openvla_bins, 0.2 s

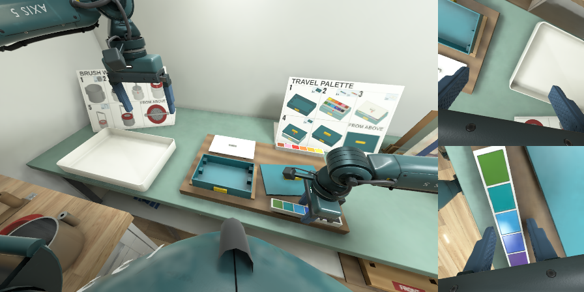R 251 190 429, 1 72 69, 25 -67 70, 43. L -186 -103 393, 0 73 68, -100 -5 6, 110. Base. Camera 481, 0 -73 -68

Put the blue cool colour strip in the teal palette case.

128 128 128 128 128 128 47 128 128 128 128 128 128 255 128 128 128
